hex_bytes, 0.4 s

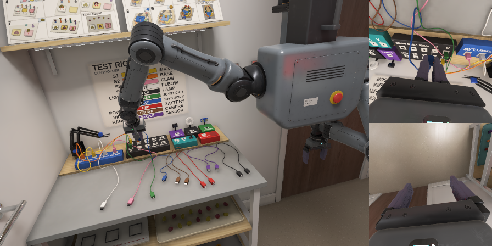R 632 740 1003, 0 100 0, -98 0 -19, 94. L -279 490 964, -5 86 50, -99 0 -11, 15. Base. Camera 1431, -4 41 91, 99 10 0

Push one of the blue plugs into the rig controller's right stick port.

8008008008008008000006A18A793E75549B72BFFF800800800
